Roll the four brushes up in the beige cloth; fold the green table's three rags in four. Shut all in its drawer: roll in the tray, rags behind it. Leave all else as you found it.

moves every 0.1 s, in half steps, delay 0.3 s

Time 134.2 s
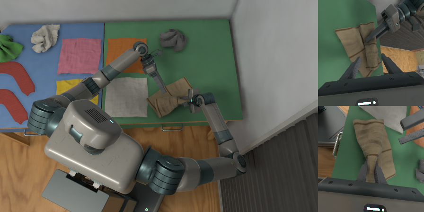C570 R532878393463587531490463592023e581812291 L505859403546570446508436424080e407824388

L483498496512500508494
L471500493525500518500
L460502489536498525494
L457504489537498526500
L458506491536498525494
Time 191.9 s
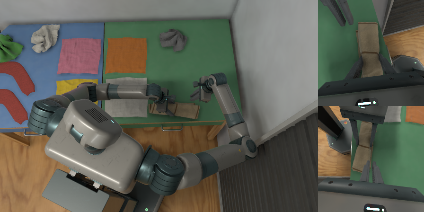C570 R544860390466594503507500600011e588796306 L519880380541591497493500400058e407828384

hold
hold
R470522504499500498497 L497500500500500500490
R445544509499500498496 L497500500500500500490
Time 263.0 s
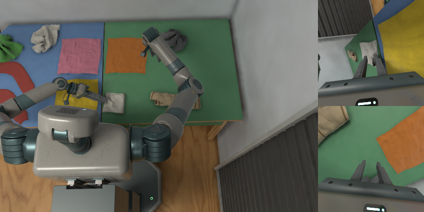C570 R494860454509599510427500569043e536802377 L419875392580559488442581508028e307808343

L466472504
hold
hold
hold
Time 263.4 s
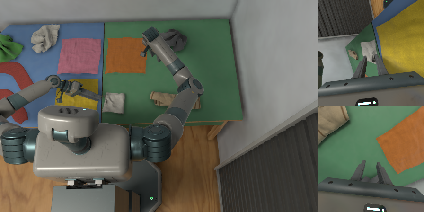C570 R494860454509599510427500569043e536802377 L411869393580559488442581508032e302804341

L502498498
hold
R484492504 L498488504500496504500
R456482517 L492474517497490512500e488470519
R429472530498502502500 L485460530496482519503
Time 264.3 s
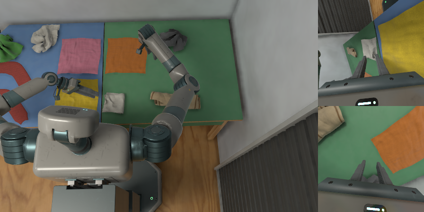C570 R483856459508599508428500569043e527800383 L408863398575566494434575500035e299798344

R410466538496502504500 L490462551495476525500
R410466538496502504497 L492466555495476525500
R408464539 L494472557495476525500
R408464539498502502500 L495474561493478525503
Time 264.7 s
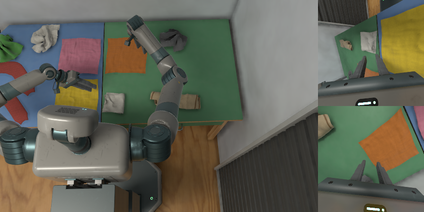C570 R469852465507600506429500570043e513794390 L406857406566575500425566490035e298792350

R408466539498502502500 L495476563493478525500
R425470531498502502500 L496476567493476525500
L496478569493476525500
R482490504 L498478573495476525500
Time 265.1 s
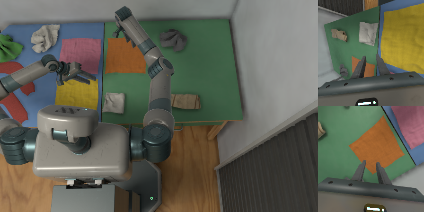C570 R454846472505600504429501571040e496785397 L405853416555584504419554477038e303788359

L498478575495476527500
L497478579495476527500e561468572
L495480581493478527500
L494482585493478527500
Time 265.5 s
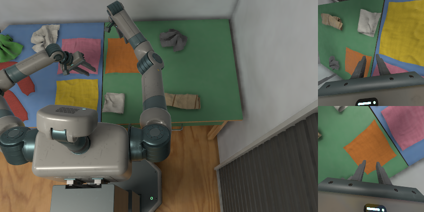C570 R448844475504600503430501571040e489781399 L403850428541591508416541464038e310784369

L494484587493476527500
L494484589495476527500
L494486591495476527500
L495488595495476527500
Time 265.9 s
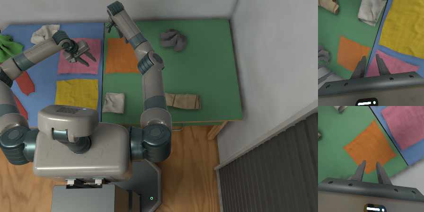C570 R448844475504600504430500571040e489781399 L402847442526596508417527451038e321779380

L495488599495476527500
L493490601495476525500
L493492599495476525500
L494494585497480523500
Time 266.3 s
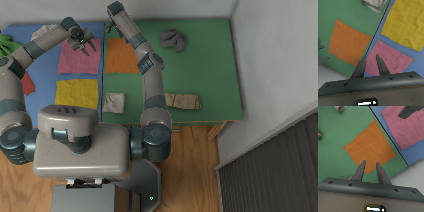C570 R448844475504600504430500571040e489781398 L401845461509599506422510438038e337773391

L496494555
hold
hold
R500496496
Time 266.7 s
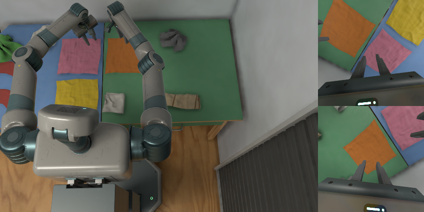C570 R448844475504600504430500571040e489781398 L400845474498600503428501430038e357768398

hold
hold
hold
hold
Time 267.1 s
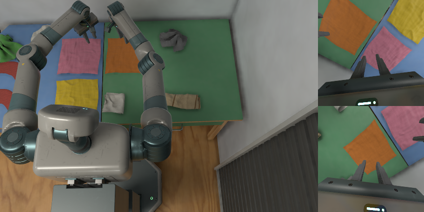C570 R448844475504600504430500571040e489781399 L400844474497600504429500430038e358768399

R502496498 L504498496
hold
hold
hold
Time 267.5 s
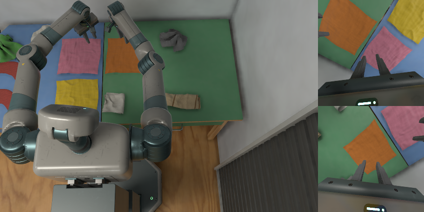C570 R448844475504600504430500571040e489781399 L400845475497600504429500430038e358768399

hold
L500498496 B504495500
R502498496 B513484501
R506500499500500502500 B523471503
B531461503
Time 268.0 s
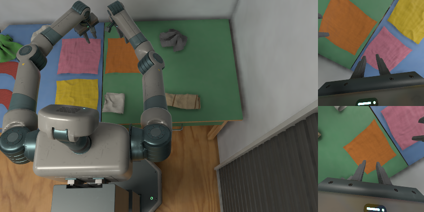C570 R448844475504600504430500571040e490781399 L400845475497600504429500430038e359768399

B534457503
R506500499 B533458503
B527465503
B518477502
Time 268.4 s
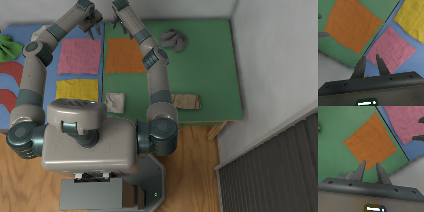C570 R459844485504600504429500571040e503781411 L411845484497600504429501430038e373768410

B507491501
hold
hold
hold
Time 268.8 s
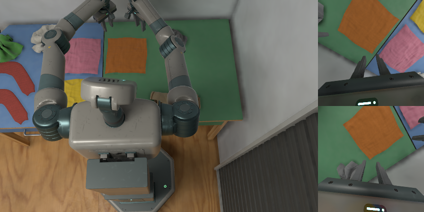C570 R472845497503600503429500570040e513782420 L424845496496600504430500429038e380768418

hold
hold
hold
hold
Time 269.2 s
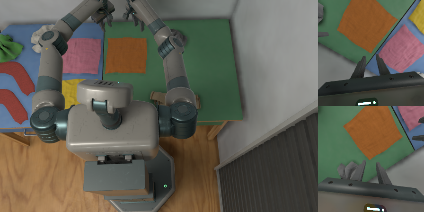C570 R469844495504600504429500570040e512781420 L421845494497600504430501429038e381768418

hold
hold
hold
hold
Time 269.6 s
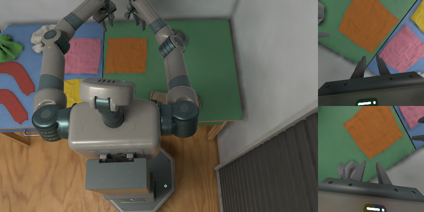C570 R470844496503600504429500570040e513781420 L422845495496600504430500429038e381768418

hold
R502498496
R502504496e490502501 L500504496e512508503
R502518496e490516501 L500518496e512522503
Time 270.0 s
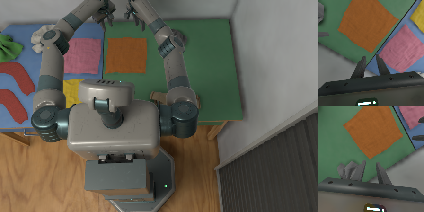C570 R470844496504600504429500570040e512781420 L422845495497600504430500429038e381768418

R502538496e490532503 L500538496e512540503
R500554496e490544501 L500554496e514554501
R500564498e488548501 L500564498e516560500
R502560498e488550501 L502560498e514558501
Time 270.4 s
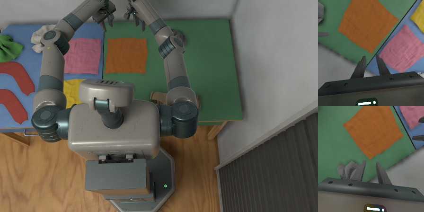C570 R470847496504600504429500570040e512784420 L422848494497600504430500429038e381771418

R502556496e490550501 L502556498e514558503
R502550496e490550501 L502550496e512556503
R502550496e490548501 L500550496e512556501
R502548496e490544503 L500548496e510552503
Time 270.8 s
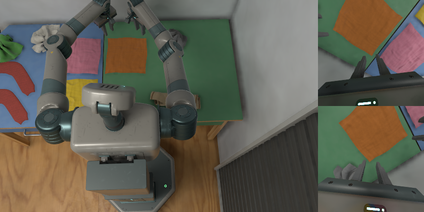C570 R470858496504600504429500570040e512793420 L422858495497600504430500429038e382780418

R500548496e490544503 L500548498e512552503
R500548498e490544503 L500548498e512552503
R500544498e492544503 L500544498e510550503
R502532498e492536505 L500530496e508540503
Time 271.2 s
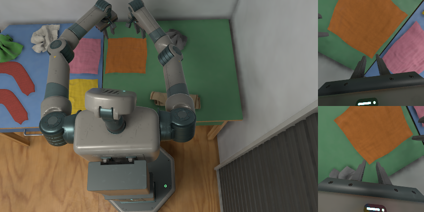C570 R470866496504600504429500570040e512802420 L422866494497600504430500429038e382789418

L500514496
hold
hold
hold
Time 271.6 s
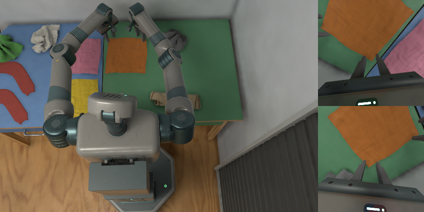C570 R470873496504600504429500570040e512810420 L422873495496600504430500429038e381796418

hold
L502500498
R500500496 L502500498
R499514494 L502514498
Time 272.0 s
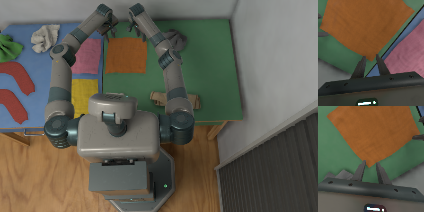C570 R470873496504600504429500570040e512810420 L422873494497600504430501429038e381796418

R501532492498500502500 L502532498498500498500
R501544492496500502500 L502542498496500496500
R501542494 L504542498
R501534494498500502500 L504532498
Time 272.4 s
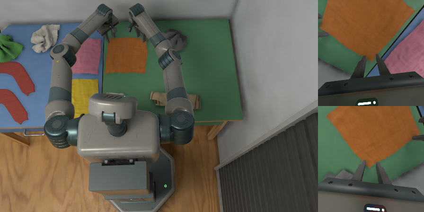C570 R470874496504600504429500570040e512811420 L422874495497600504430500429038e382798418

R501524494 L504524496
R502516496 L500516496
R502510496 L500510496
hold
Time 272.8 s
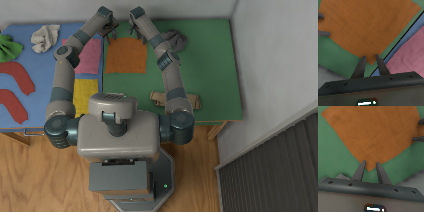C570 R470882495502600502429500570040e511812419 L423882495498600502430500429038e386801418

hold
R500506496500500500495 L502506496500500500497
R498506496 L502506496500500500493
R496506496500500500493 L504506496500500500493
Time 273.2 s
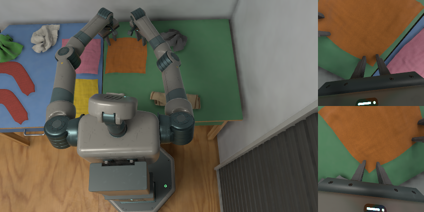C570 R470882495502600502429500570040e510812419 L423883495498600502430500429038e386801418

R495506494 L506506495500498500493
R495506494500500500495
R495506494 L506506495500500500493
R495506494500500500494 L506506495
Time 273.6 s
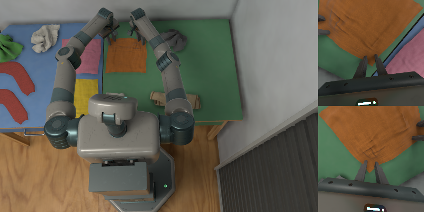C570 R470882495502600502429500570029e510812419 L423883494498600502429500429025e387801418

R495506494 L506506495500500500496
R495506494500500500496 L506506495
R495506494500500500493 L506506495500500500495
R495506494500500500495 L508506495
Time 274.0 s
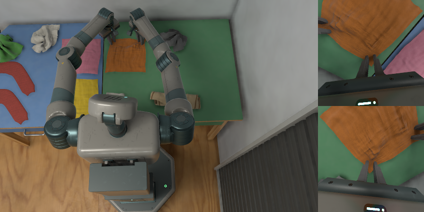C570 R469882495502600502429500570018e509812419 L424883494498600502430500429014e387801418

R495506494500500500496 L506506495500500500497
R495506494 L507506493
R495506494500500500497
R495506492 L505506493
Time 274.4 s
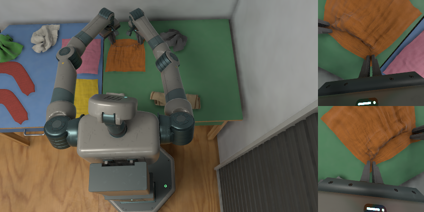C570 R468882494502600502429500570004e509812419 L425883494498600502430500429000e388801418

R495506492 L506506495
L506506495
hold
hold
